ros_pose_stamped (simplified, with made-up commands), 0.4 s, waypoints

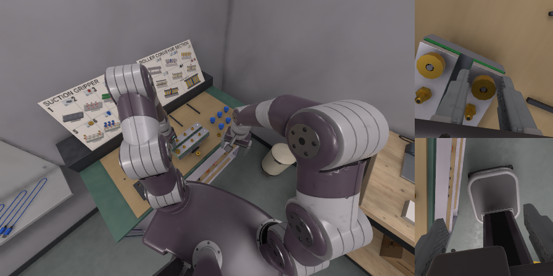R 348 36 1062, 0 0 -100, 0 -100 0, 94. L 297 374 964, -1 0 -100, 12 99 0, 36. Base. Camera 7 29 1629, 51 21 -83, 38 -92 0
right_pose: {position: {x: 0.3482, y: 0.0365, z: 1.0620}, orientation: {x: 1.000, y: 0.000, z: -0.001, w: 0.001}}
right_gripper: {position: 0.0940}
left_pose: {position: {x: 0.2969, y: 0.3745, z: 0.9636}, orientation: {x: -0.062, y: -0.998, z: 0.000, w: 0.004}}
left_gripper: {position: 0.0364}
base: {forward: 0.0000, left: 0.0000, turn_left: 0.000}

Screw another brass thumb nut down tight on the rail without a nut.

right_pose: {position: {x: 0.3484, y: 0.0365, z: 1.0619}, orientation: {x: 1.000, y: 0.000, z: 0.000, w: 0.001}}
left_pose: {position: {x: 0.2982, y: 0.3738, z: 0.9635}, orientation: {x: 0.401, y: -0.916, z: 0.001, w: 0.004}}
